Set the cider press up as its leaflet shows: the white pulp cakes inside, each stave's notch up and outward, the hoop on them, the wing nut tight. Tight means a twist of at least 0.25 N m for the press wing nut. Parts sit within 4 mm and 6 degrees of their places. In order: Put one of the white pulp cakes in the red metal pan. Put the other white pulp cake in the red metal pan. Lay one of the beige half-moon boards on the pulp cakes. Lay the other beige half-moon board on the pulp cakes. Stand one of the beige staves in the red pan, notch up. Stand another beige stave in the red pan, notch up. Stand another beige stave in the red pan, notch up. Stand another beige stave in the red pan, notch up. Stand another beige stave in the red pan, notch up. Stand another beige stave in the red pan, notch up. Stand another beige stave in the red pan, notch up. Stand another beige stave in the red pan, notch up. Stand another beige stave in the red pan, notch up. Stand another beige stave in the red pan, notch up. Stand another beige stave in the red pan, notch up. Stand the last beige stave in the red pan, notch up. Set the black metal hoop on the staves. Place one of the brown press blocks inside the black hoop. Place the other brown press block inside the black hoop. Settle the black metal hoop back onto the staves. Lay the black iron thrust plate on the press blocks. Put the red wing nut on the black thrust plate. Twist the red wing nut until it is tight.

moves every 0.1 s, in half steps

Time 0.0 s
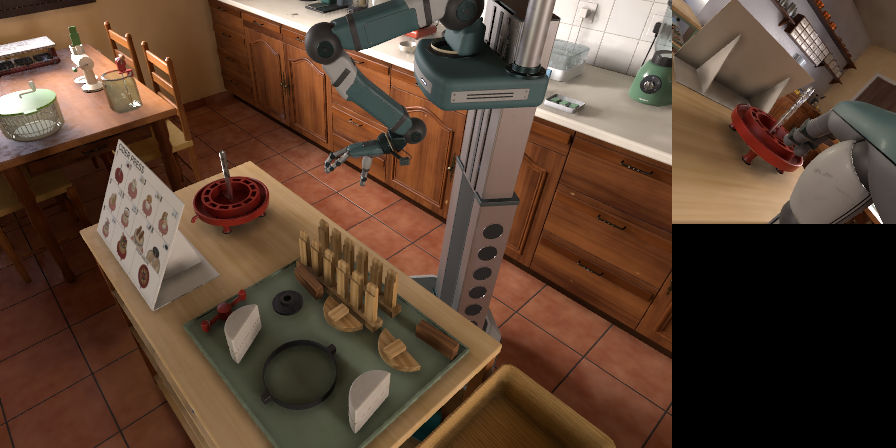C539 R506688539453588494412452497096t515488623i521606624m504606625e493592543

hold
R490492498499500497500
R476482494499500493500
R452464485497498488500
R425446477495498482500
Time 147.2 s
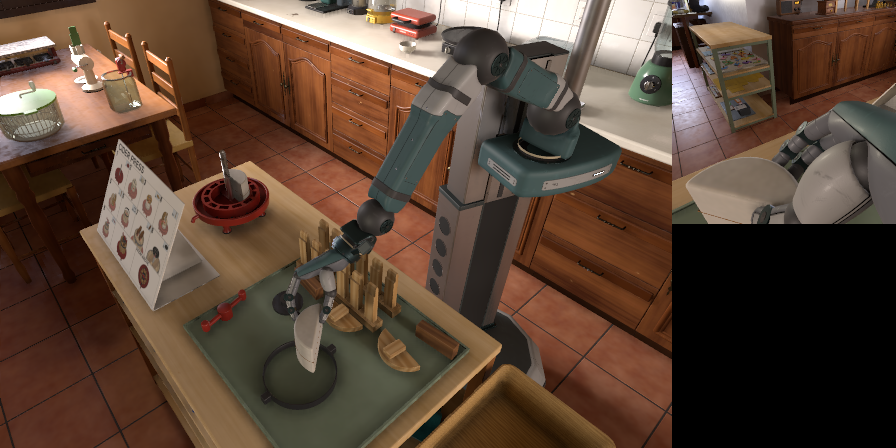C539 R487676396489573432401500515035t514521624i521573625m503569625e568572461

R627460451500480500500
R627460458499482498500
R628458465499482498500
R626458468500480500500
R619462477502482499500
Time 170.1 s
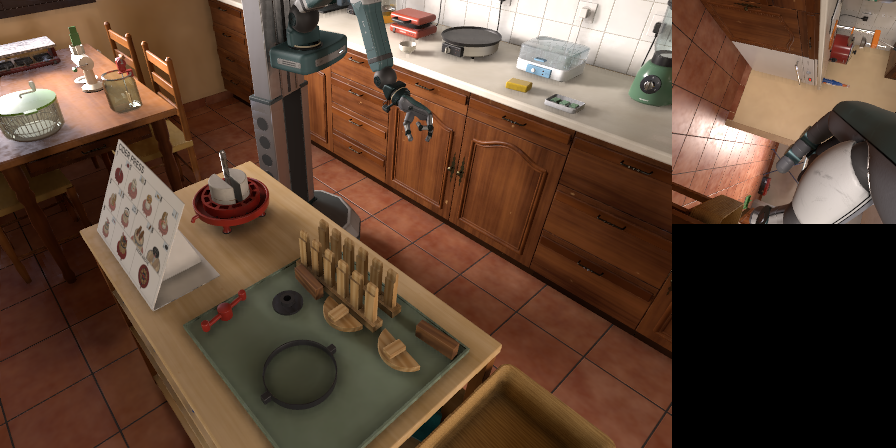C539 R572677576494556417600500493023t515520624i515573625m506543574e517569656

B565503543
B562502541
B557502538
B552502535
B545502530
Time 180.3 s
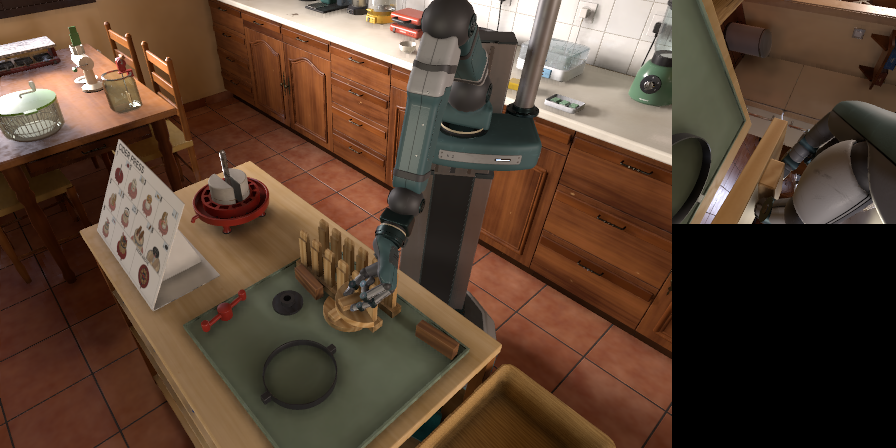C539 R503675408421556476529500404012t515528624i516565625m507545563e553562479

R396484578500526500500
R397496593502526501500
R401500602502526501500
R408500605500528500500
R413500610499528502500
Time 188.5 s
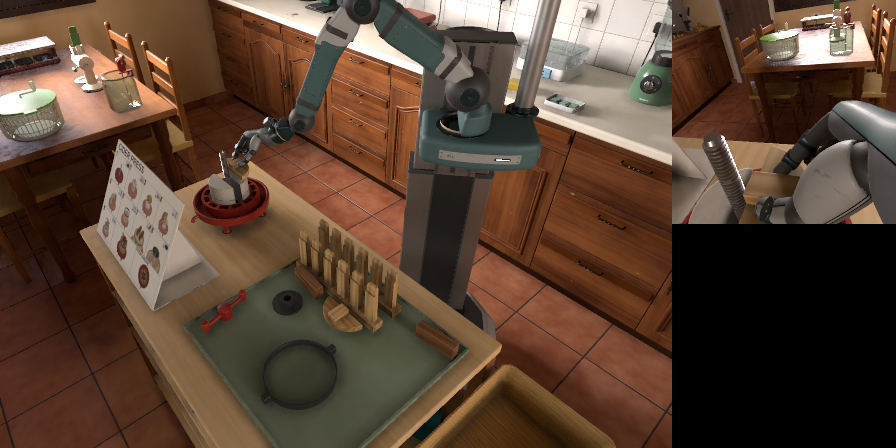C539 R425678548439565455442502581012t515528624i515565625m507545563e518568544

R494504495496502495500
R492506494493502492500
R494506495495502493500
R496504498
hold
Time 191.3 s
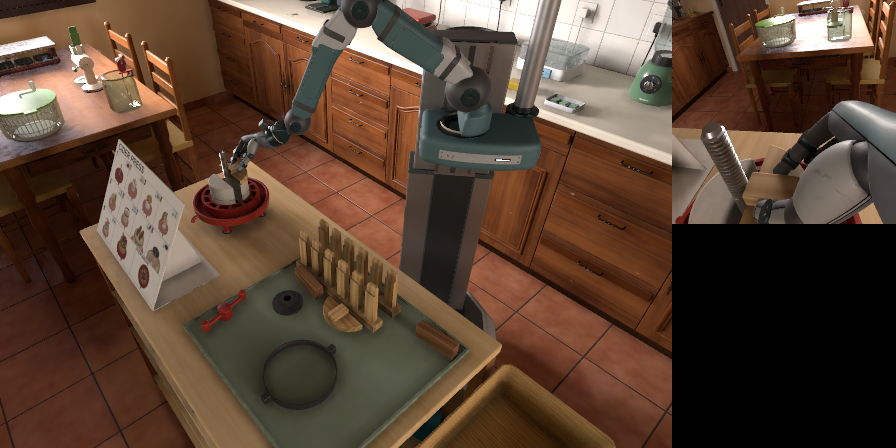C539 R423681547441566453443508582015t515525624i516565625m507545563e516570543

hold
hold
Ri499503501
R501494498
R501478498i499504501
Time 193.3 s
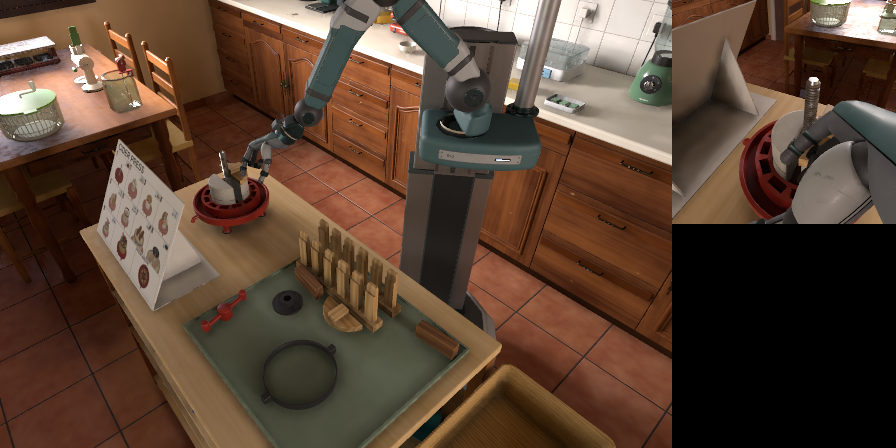C539 R440672519465577447426512567041t515508624i515585626m507543574e529556531

R544498369515460481500
R547498369515458481500
R552496371516456482500
R557496374518454482500
R561498376519452485500
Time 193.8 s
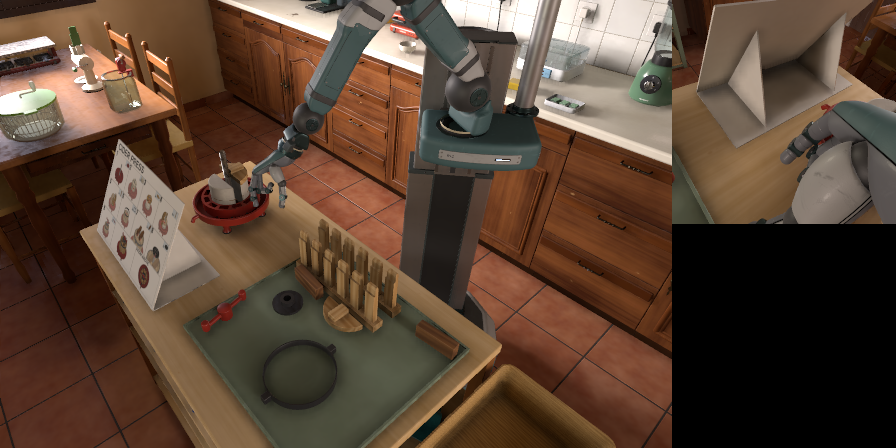C539 R456672484502589454407519532041t515508624i515585626m507543574e535552519

R565502381520450488500
R568510384520448488500
R565522385521446491500
R562536386522444493500
R561550388521440495500
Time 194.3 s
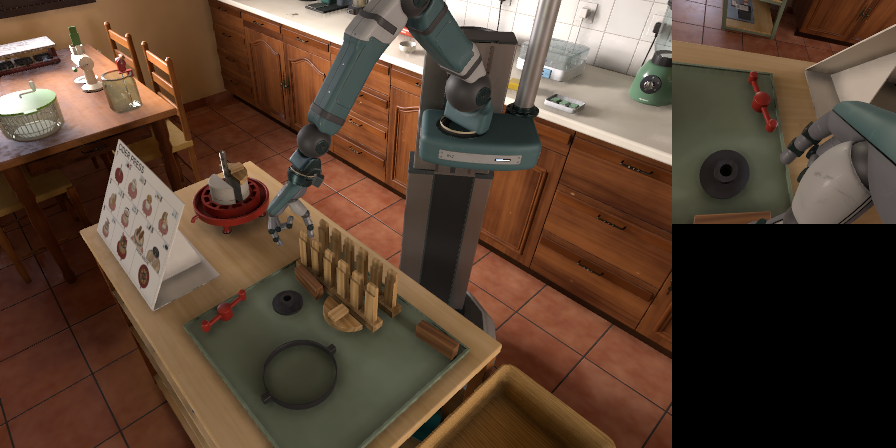C539 R474679455527594481404525488041t515508624i515585626m507543574e537555505

R565556389522436498500
R568558391520432501500
R568560400519434503500
R565560415516438504500
R553556433512448504500
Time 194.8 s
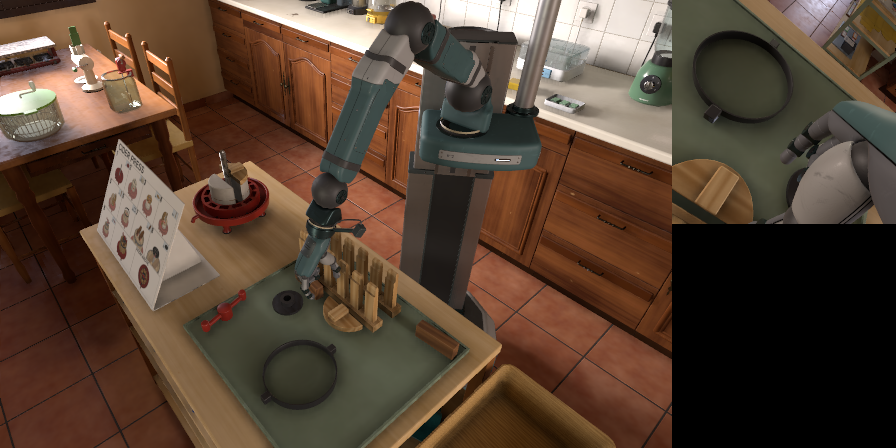C539 R491694432526595515426530440041t515508624i515585626m507543574e537567486

R537552456507466504500
R521544477504484502500
R509530491500494500500
R502516496
R501508498
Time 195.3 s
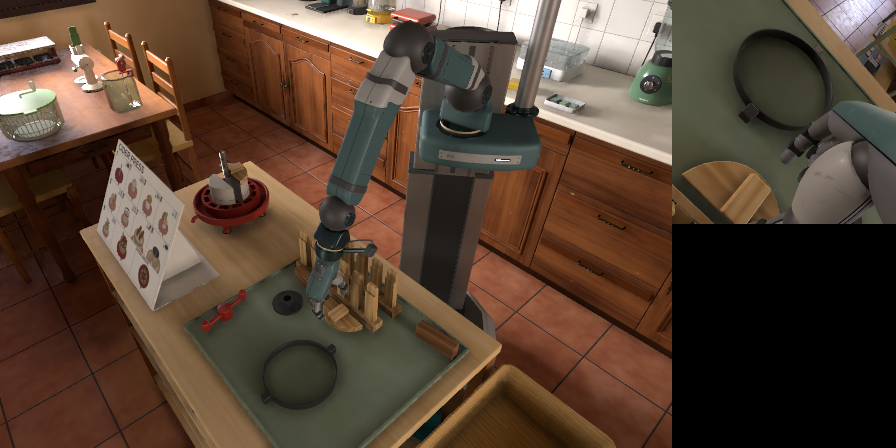C539 R495703428523595521433531433041t515508624i515585626m507543574e536575480

hold
hold
hold
R503508504498504499500
R504518505496510498500
R505526507496514498500
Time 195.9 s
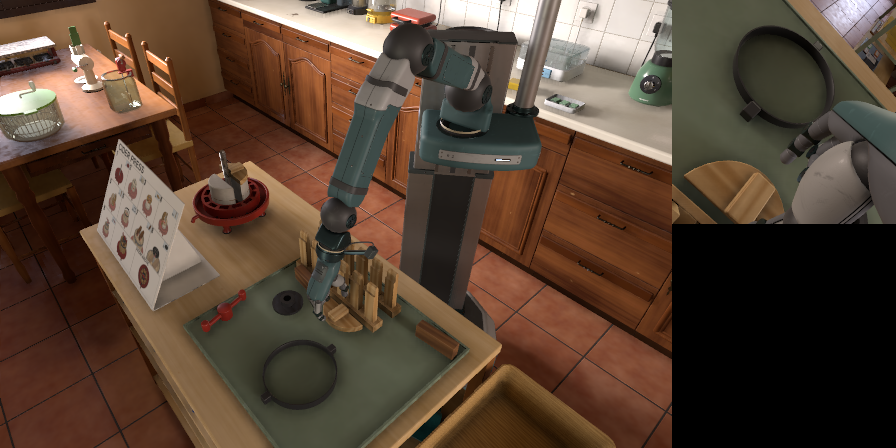C539 R495705428524595519431531435041t515508624i515585626m507543574e536576479

R505530507494514499500
R505530507496510500500
R503526506498506499500
R503520504
R502514501
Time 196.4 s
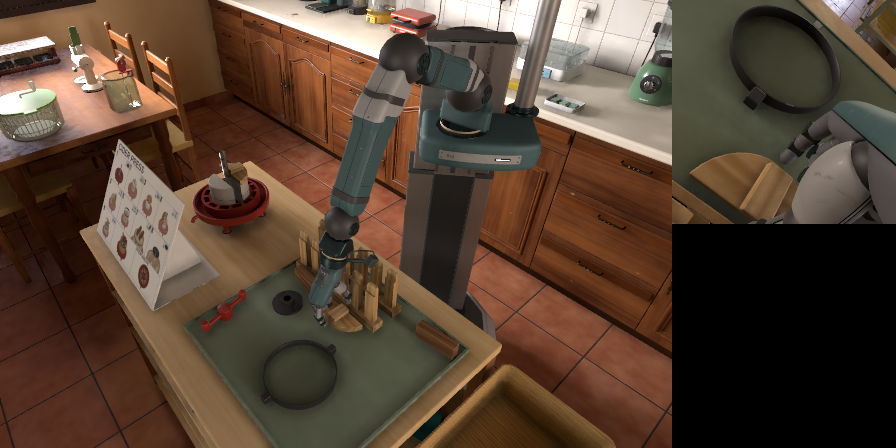C539 R496712430527595514426530440041t515508624i515585626m507543574e534580478

R500508500
hold
R500500500
Rt500505500i500496500
hold
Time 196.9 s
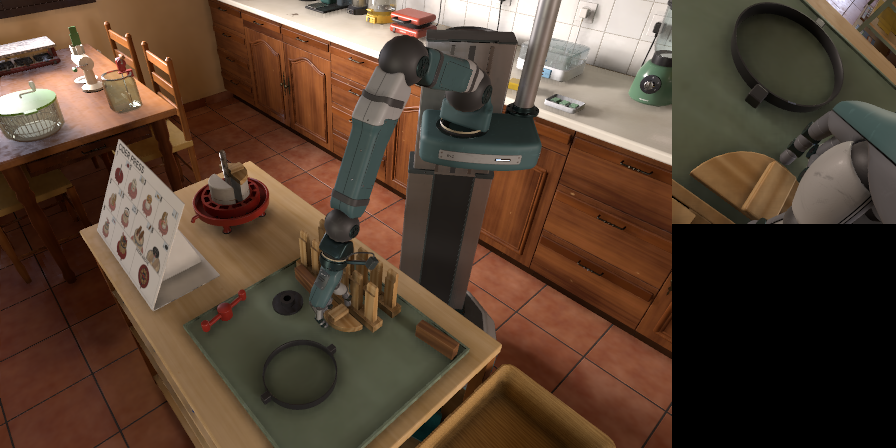C539 R496713429527595514426530440038t515510624i515583626m507543574e534581477

Ri500496500
Rt500504500i500496500
Rt500499500i500495500
Rt500501500i500498500
Rt500506499i500495499m500500498
Rt501510499i501493499m500500497
Rm500500497
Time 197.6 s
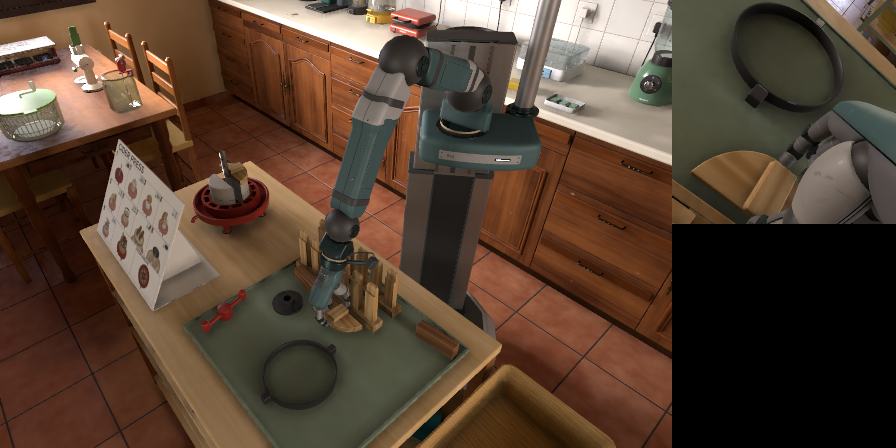C539 R496713429527595514426530440033t515513624i515579625m507543573e534581477

Rt501510499i501490499m500500497
Rm500500497
Rm500500497
Rm500500497
hold
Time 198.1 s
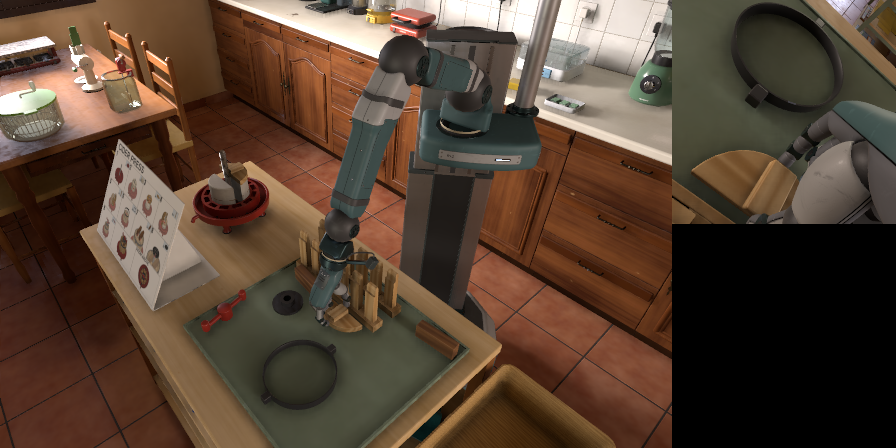C539 R496713429527595514426530440033t515513624i515579625m507543568e534581477

R496494495m500500497
R490486493
R487484491m500500497
R488484489
R492490494t500509499i500492499m500501498
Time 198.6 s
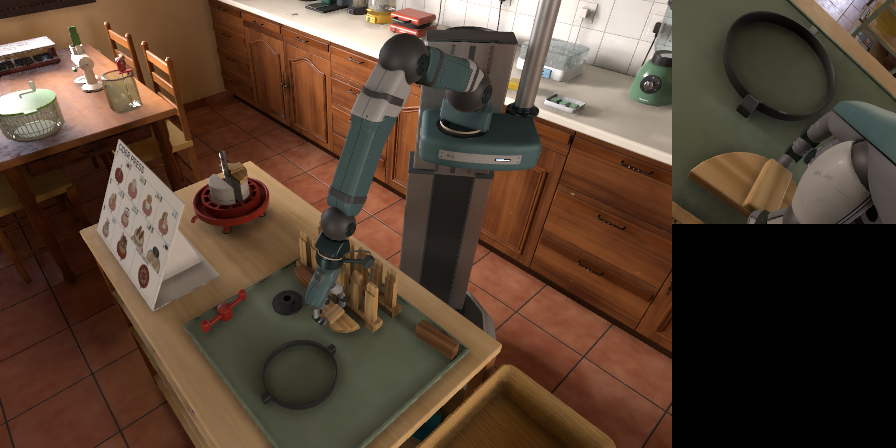C539 R494710428527595514426530440027t516517624i516575625m507543564e534580478

hold
R500498500i501491499m500502499
Ri501490499
hold
hold
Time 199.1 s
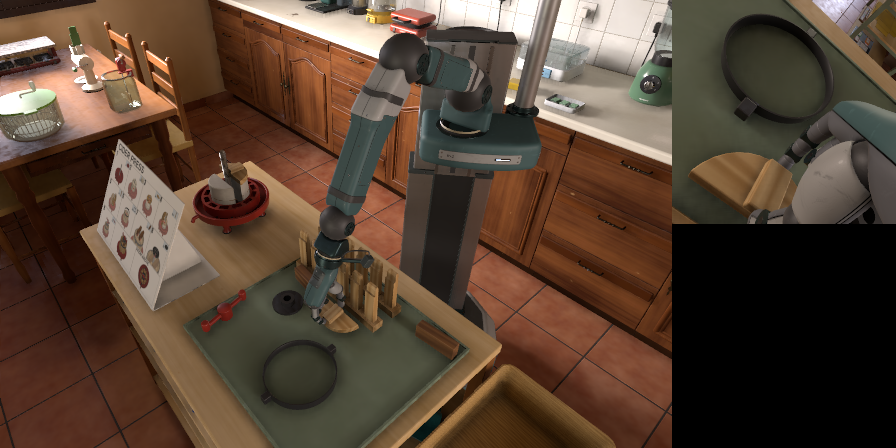C539 R494710427527595514426530440028t516517624i515575626m507545563e534580478

R492500498495502504500
R483500493490502511500
R477500492485502515500
R473500491484502517500
R473502491484502517500
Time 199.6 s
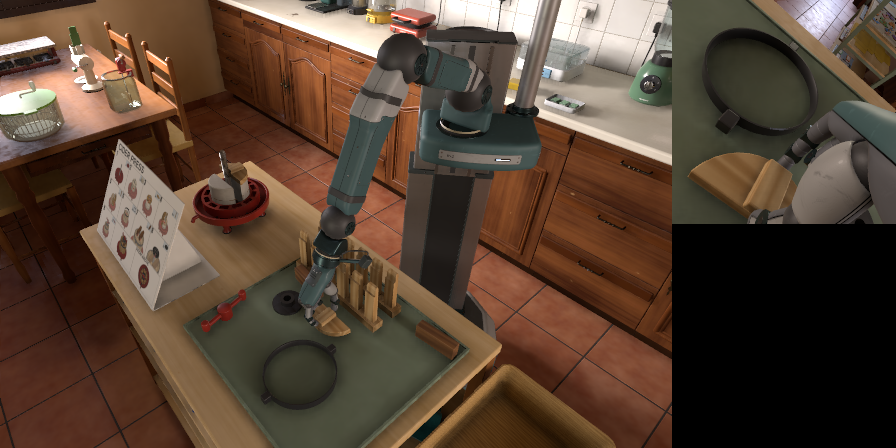C539 R489710425518598504423516438028t516517624i515574626m507545563e533580479

R477506492486502513500
R486510497491500509500
R494512499
R497508501
hold
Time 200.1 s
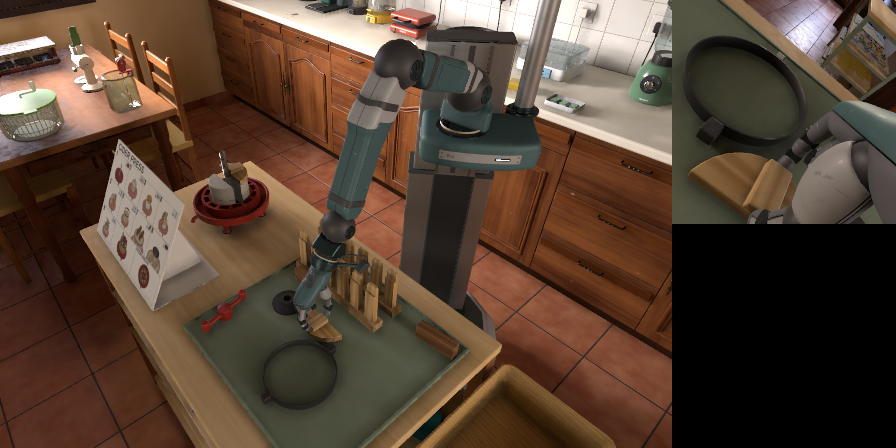C539 R485712424511599497422507438028t516517624i515574626m507545563e531583478

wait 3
Rt500506500i501493499
Rt500502500i500498500
Rt500499500i500501500
Rt500497500i500503500
Rt500495500i500505500
Rt500494500i500509500m500499505
Rt500497500i500509499m500498507
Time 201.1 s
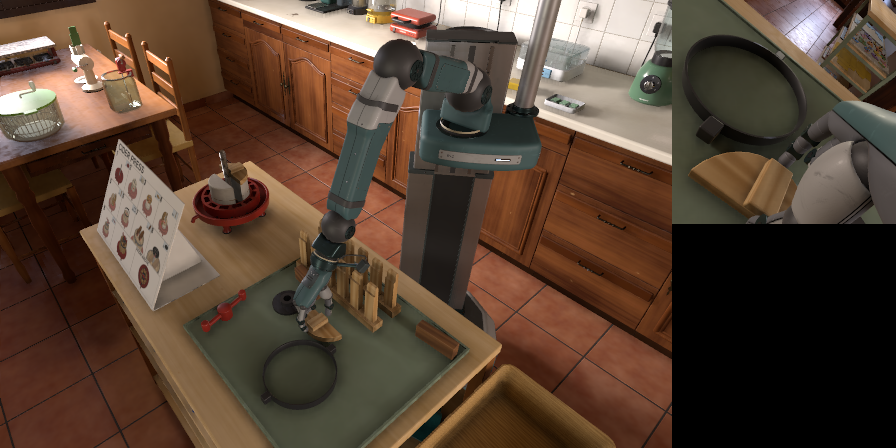C539 R485712424510599497422507438037t515511624i515582626m507545565e531583478

Ri500503499m500498507
R500500500500500500500i500499500m500500506
Rm499500505
hold
Rm500500502
hold
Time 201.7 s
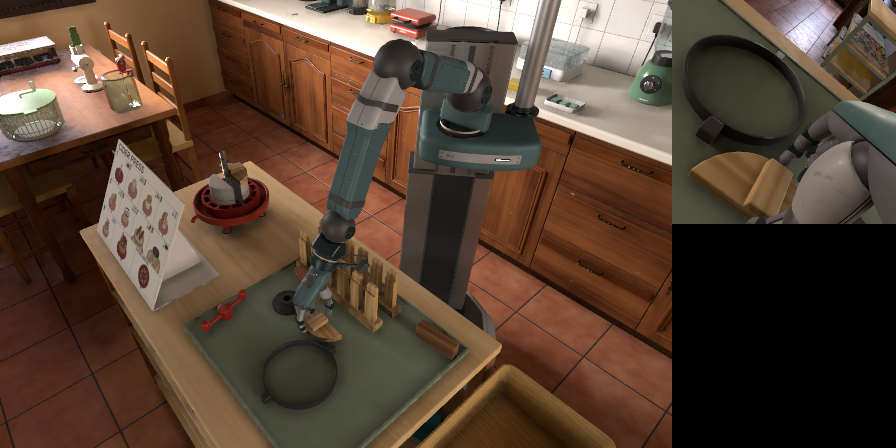C539 R485712424510599497422507438037t515511624i515582625m506543574e531583478

hold
R503500499495498504500
R504498500492498511500t500505500i500495500
R504498502494498508500
Ri500495500
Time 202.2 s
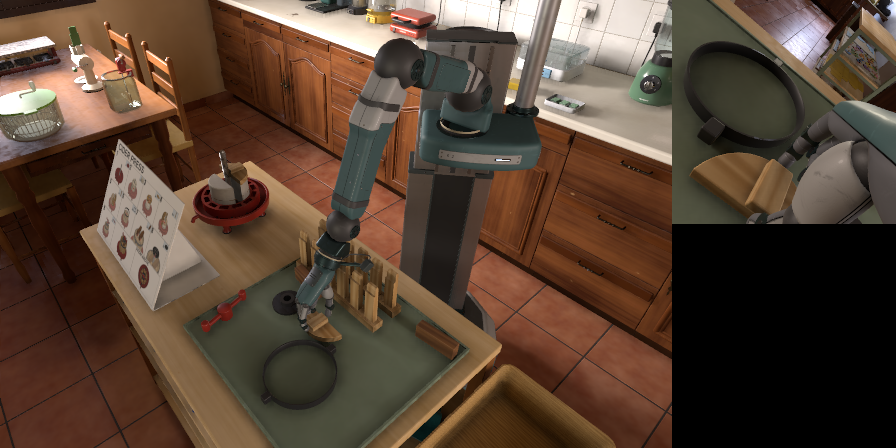C539 R485712424506600493422500437031t515515624i515578626m506544574e531582478

Rt500504500i500495500
Ri500495500
Rt500504500i500495500
Rt500501500i500498500
Rt500505500i501494499m500500498
Rt500507499i501492498m500500497
Rm500500497
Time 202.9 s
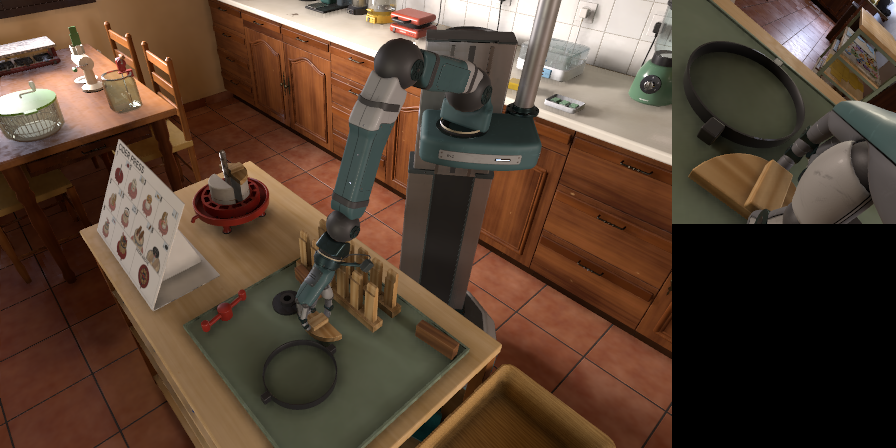C539 R485712424506600494422500437027t515517624i515574625m506544573e531582478

Rt500509499i500492499m500500497
Rm500500497
Rm500500497
R500498500m500500497
R500490500
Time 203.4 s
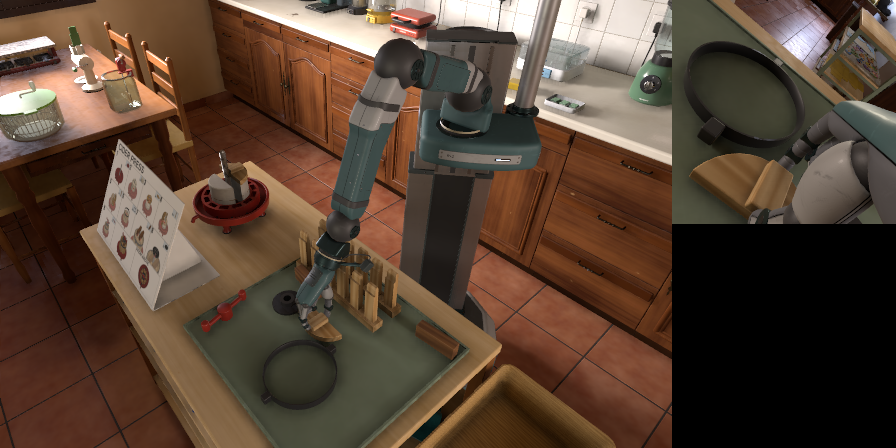C539 R485712424506600494422500437026t515518624i515574625m507544568e531582478

R500478500m500500497
R496464503
R491458509500502500500m500500497
R473464526500508500500
R453476546500512500500
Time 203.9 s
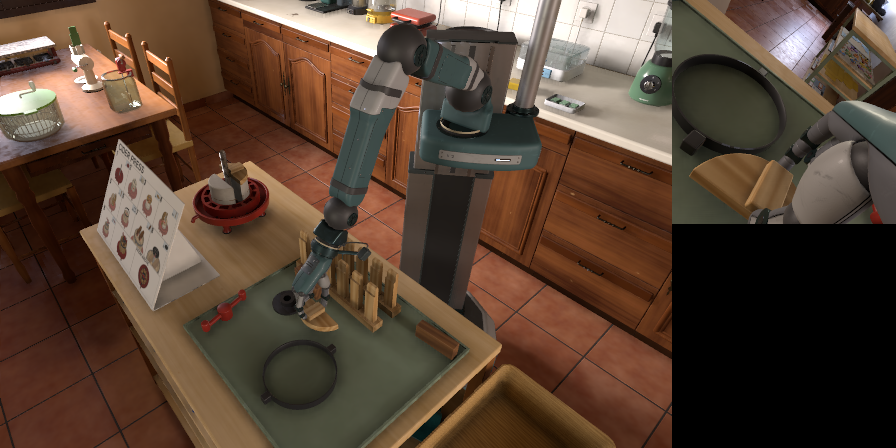C539 R482704427505600493421500439026t515518624i515574625m507544564e532576482

R433488567500518500500m500501499
R420496584500522500500
R416500596500524500500
R417500603500524500500
R421500608500526500500
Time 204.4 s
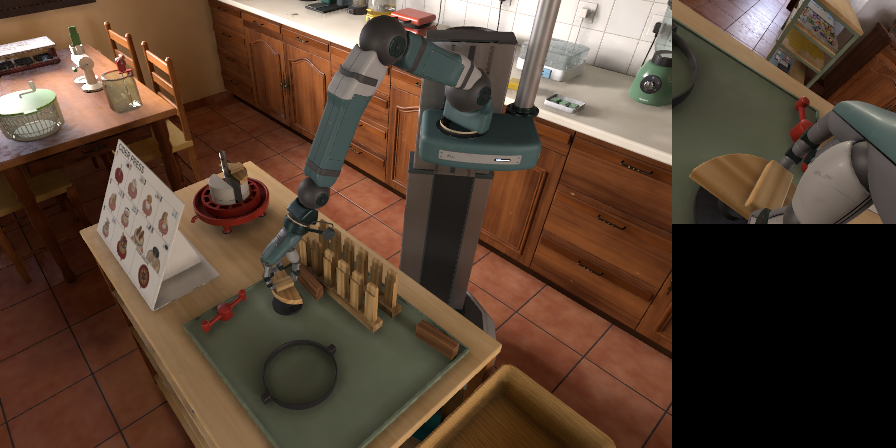C539 R462702449504600492410500456027t515518624i515574625m507545563e524575494

R427502613500526500500
R433506619502524501500
R437510620502524501500
R444516620500524500500
R450520616500524500500
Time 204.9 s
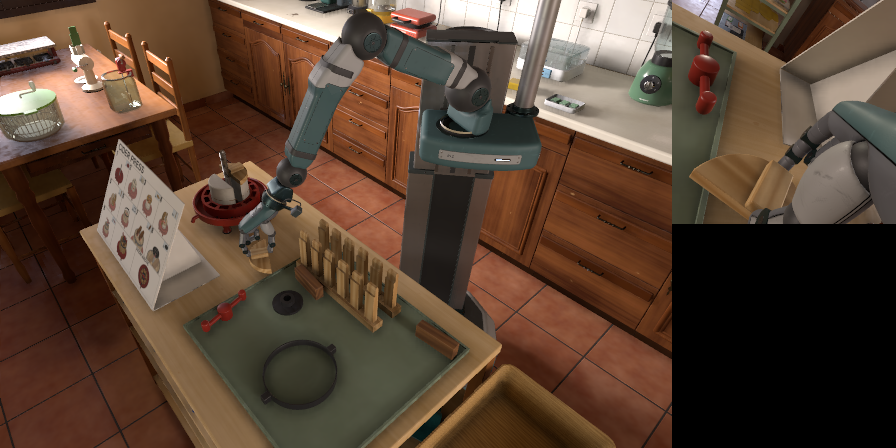C539 R444705479502600491402501479027t515518624i515574625m507545563e515578509

R463526596500518500500
R476530571502512501500
R486526540501506503500
R495520518
R499510506500502500500
